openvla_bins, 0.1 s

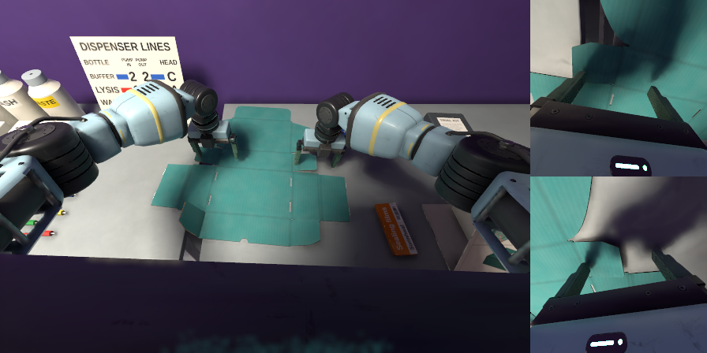R 161 -47 722, -6 56 83, 100 7 2, 110. L -151 -72 714, 5 57 82, 100 3 -8, 110. Base. Head 2 56. Camera 590, 0 -56 -83

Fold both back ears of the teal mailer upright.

124 128 129 128 128 128 254 121 127 128 128 128 128 255 128 128 128 128 128
